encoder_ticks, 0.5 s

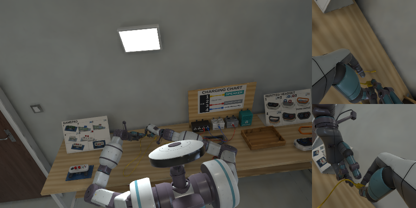R joints 80 32 -61 102 18 -34 48, 846 68 963, 48 41 -77, 68 39 63, 0, tips 21 44 153, 25 68 155, 9 55 79. L joints 74 39 -38 96 68 -72 110, 834 112 964, 10 -92 -38, -53 -37 76, 21, tips 21 -29 153, 23 -87 155, 9 -54 93. Torso joints 434. Base. Camera -487 144 2186, 81 -11 -57, -22 -97 -12
2955,2414,1354,3205,2249,1657,2596,0,21,44,153,25,68,155,9,55,79,2889,2487,1614,3135,2827,1229,3294,21,21,-29,153,23,-87,155,9,-54,93,434,0,0,2048

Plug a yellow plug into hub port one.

2953,2413,1355,3204,2248,1658,2595,0,23,57,149,27,55,151,9,55,79,2886,2484,1607,3149,2790,1240,3321,18,21,-31,153,23,-86,155,9,-55,93,434,0,0,2048
